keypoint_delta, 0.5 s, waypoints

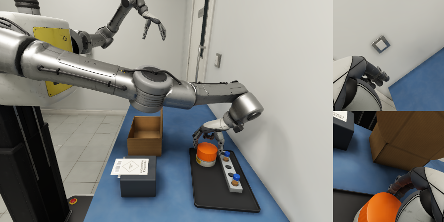R 183 417 586, 0 100 0, -84 0 54, 74, tips 11 5 134, 26 96 135, 7 96 135, -11 43 71. L -79 16 1172, 0 100 0, -100 0 -3, 104, tips 9 10 133, 25 -112 135, 6 -113 135, -11 -113 131. Base. Camera 480, 2 40 92, 100 -4 0

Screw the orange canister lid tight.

R498507501471500489532501507t502535496i499482499m499484498r500500496 L500500500500501501500500501
